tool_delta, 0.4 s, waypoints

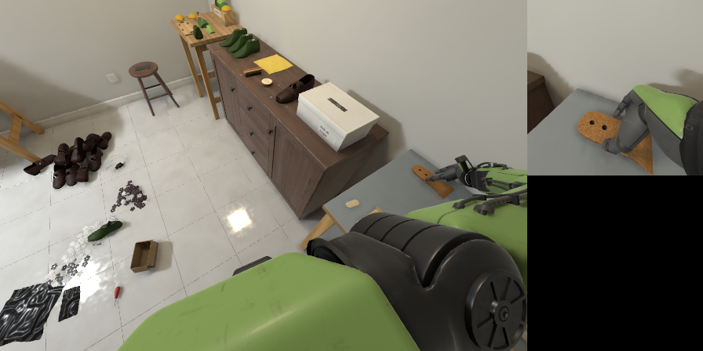R 691 603 377, -21 93 30, 85 2 52, 31, tips 15 15 125, 16 79 125, 6 44 74, -10 40 66. Base. Head -22 58. Camera 631, 0 85 53, 100 0 0

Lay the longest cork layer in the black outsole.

R497498509496499500499t500500500i500500500m500500499r500500499 B500500500 E500498
